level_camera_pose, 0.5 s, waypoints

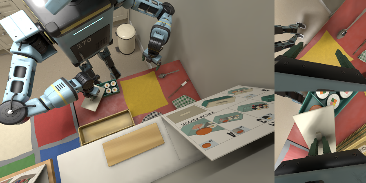R -260 862 260, -4 99 -13, 95 0 -31, 15. L 126 829 496, -1 100 -1, 77 0 -64, 110. Base. Camera 964, 4 94 33, 100 -4 0
R435715315496599487595500469015 L531707374499600499577500436110 B500500500

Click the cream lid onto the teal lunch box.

R446715327490599491568501426000
